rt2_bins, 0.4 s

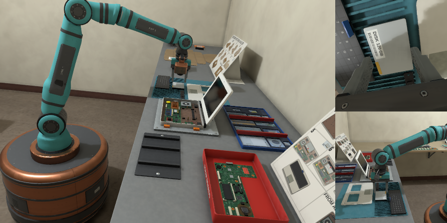R 90 705 38, 0 0 -100, 36 93 0, 63. Camera 1367 155 478, -84 33 -43, 32 94 9

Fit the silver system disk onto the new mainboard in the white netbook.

0 128 128 117 128 128 128 75
